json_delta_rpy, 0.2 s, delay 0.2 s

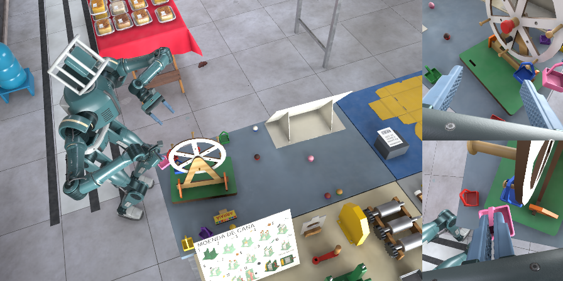R 461 -243 257, 22 49 -84, 77 -62 -17, 5. L 448 -51 330, 74 -36 -57, -50 -85 -12, 76. Base. Camera 1007 -1119 1631, -19 58 -79, 98 20 -9

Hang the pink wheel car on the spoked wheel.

{"right": {"position": {"x": 9.0, "y": 46.1, "z": 24.6}, "rotation": {"roll": 0.4, "pitch": -0.4, "yaw": 2.6}, "grip": 0.03}}
